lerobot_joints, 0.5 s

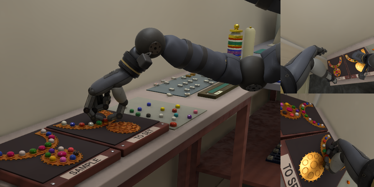R joints 54 24 -48 85 40 -73 21, 649 -105 23, 0 0 -100, 93 37 0, 3, tips 18 33 107, 20 58 108, 7 45 63, -10 43 56, -22 42 51. L joints 108 11 -70 71 67 -99 55, 611 11 365, 0 0 -100, -100 0 0, 96, tips 15 12 123, 21 -106 124, 4 -106 125, -13 -107 122, -28 -104 102. Torso joints 665. Camera 264 829 360, 29 -92 -25, -95 -31 4
{"right_j1.pos": 53.8, "right_j2.pos": 24.2, "right_j3.pos": -47.9, "right_j4.pos": 85.1, "right_j5.pos": 40.3, "right_j6.pos": -73.5, "right_j7.pos": 20.7, "right_grip.pos": 3, "right_thumb_x.pos": 17.9, "right_thumb_y.pos": 33.3, "right_thumb_z.pos": 106.5, "right_index_x.pos": 19.5, "right_index_y.pos": 57.5, "right_index_z.pos": 108.0, "right_middle_x.pos": 6.7, "right_middle_y.pos": 44.9, "right_middle_z.pos": 63.3, "right_ring_x.pos": -9.8, "right_ring_y.pos": 43.1, "right_ring_z.pos": 56.1, "right_little_x.pos": -22.2, "right_little_y.pos": 42.1, "right_little_z.pos": 50.9, "left_j1.pos": 108.5, "left_j2.pos": 10.6, "left_j3.pos": -69.6, "left_j4.pos": 70.9, "left_j5.pos": 67.0, "left_j6.pos": -99.1, "left_j7.pos": 55.2, "left_grip.pos": 100, "left_thumb_x.pos": 15.1, "left_thumb_y.pos": 12.0, "left_thumb_z.pos": 123.1, "left_index_x.pos": 21.1, "left_index_y.pos": -105.7, "left_index_z.pos": 124.2, "left_middle_x.pos": 4.0, "left_middle_y.pos": -106.2, "left_middle_z.pos": 125.3, "left_ring_x.pos": -12.5, "left_ring_y.pos": -106.9, "left_ring_z.pos": 121.5, "left_little_x.pos": -28.1, "left_little_y.pos": -104.4, "left_little_z.pos": 102.2, "t1.pos": 665.1}

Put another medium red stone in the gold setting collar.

{"right_j1.pos": 53.3, "right_j2.pos": 23.9, "right_j3.pos": -48.1, "right_j4.pos": 84.3, "right_j5.pos": 39.9, "right_j6.pos": -72.6, "right_j7.pos": 20.4, "right_grip.pos": 0, "right_thumb_x.pos": 18.1, "right_thumb_y.pos": 41.0, "right_thumb_z.pos": 102.8, "right_index_x.pos": 20.2, "right_index_y.pos": 49.8, "right_index_z.pos": 103.5, "right_middle_x.pos": 6.7, "right_middle_y.pos": 44.9, "right_middle_z.pos": 62.4, "right_ring_x.pos": -9.9, "right_ring_y.pos": 43.3, "right_ring_z.pos": 56.0, "right_little_x.pos": -21.8, "right_little_y.pos": 41.7, "right_little_z.pos": 51.2, "left_j1.pos": 108.4, "left_j2.pos": 10.5, "left_j3.pos": -69.7, "left_j4.pos": 70.4, "left_j5.pos": 67.0, "left_j6.pos": -99.0, "left_j7.pos": 54.9, "left_grip.pos": 100, "left_thumb_x.pos": 15.1, "left_thumb_y.pos": 12.0, "left_thumb_z.pos": 123.1, "left_index_x.pos": 21.1, "left_index_y.pos": -105.7, "left_index_z.pos": 124.2, "left_middle_x.pos": 4.0, "left_middle_y.pos": -106.2, "left_middle_z.pos": 125.3, "left_ring_x.pos": -12.5, "left_ring_y.pos": -106.9, "left_ring_z.pos": 121.5, "left_little_x.pos": -28.1, "left_little_y.pos": -104.4, "left_little_z.pos": 102.2, "t1.pos": 664.7}
